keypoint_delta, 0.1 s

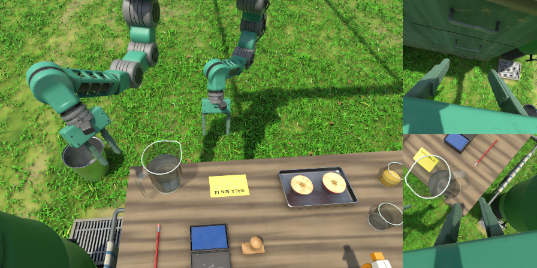R -257 568 370, 42 85 -31, -56 -3 -83, 38. L 51 772 626, 1 84 -54, -100 0 -1, 86. Base. Camera 955, -1 78 62, 100 1 0

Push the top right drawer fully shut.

R451483532523500535478500469 L499498504482502502518502503
